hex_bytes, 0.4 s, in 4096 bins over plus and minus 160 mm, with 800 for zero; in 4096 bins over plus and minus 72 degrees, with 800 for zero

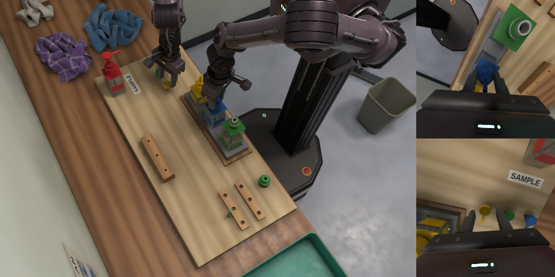R -109 1080 819, -10 99 -5, -76 -4 65, 47. L 59 997 676, 0 100 0, -57 0 -82, 37. Base. Camera 1168, 3 88 48, 100 -3 0

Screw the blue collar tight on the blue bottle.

7E97F58D78007FF80993080780D8088087F5CEEB52800800800
